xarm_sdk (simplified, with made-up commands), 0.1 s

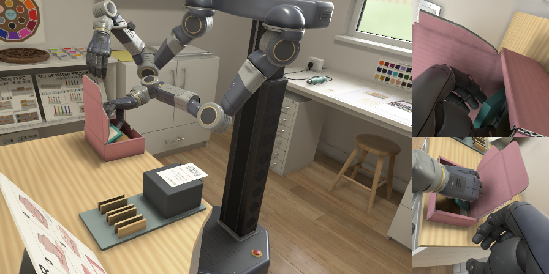R 440 -286 1013, 6 -3 -100, 48 87 0, 21, tips 15 29 124, 21 65 125, 4 65 125, -12 65 122, -27 68 109. L 508 -96 876, 48 48 -74, -87 17 -45, 31, tips 15 -24 124, 21 -70 125, 4 -70 125, -12 -67 122, -28 -69 109. Base. Camera 933 900 1389, -59 -68 -43, -78 61 10
right.set_servo_cartesian([440.4, -285.9, 1013.0, 179.7, 3.9, 151.0])
right.set_gripper_position(184)
right.move_thumb(15.0, 29.0, 124.4)
right.move_index(20.6, 64.5, 125.0)
right.move_middle(4.0, 64.8, 125.2)
right.move_ring(-12.1, 65.0, 121.8)
right.move_little(-27.2, 68.0, 108.7)
left.set_servo_cartesian([508.2, -95.8, 875.7, -148.4, 30.2, -83.9])
left.set_gripper_position(272)
left.move_thumb(15.1, -24.0, 124.3)
left.move_index(20.9, -70.0, 124.9)
left.move_middle(3.9, -69.6, 125.2)
left.move_ring(-12.1, -67.2, 121.5)
left.move_little(-27.8, -69.2, 109.0)
base.move(0.0, 0.0, 0.0)

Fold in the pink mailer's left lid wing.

right.set_servo_cartesian([440.5, -285.7, 1013.2, 179.8, 4.0, 151.0])
right.set_gripper_position(180)
right.move_thumb(15.2, 29.2, 124.6)
right.move_middle(4.0, 64.8, 125.3)
right.move_ring(-12.1, 64.9, 121.8)
right.move_little(-27.2, 67.8, 108.7)
left.set_servo_cartesian([496.6, -96.1, 875.0, -156.6, 30.5, -88.0])
left.set_gripper_position(291)
left.move_thumb(14.8, -22.8, 124.2)
left.move_index(21.2, -70.8, 124.9)
left.move_middle(3.9, -70.6, 125.2)
left.move_ring(-12.1, -71.4, 121.5)
left.move_little(-27.8, -72.6, 109.1)
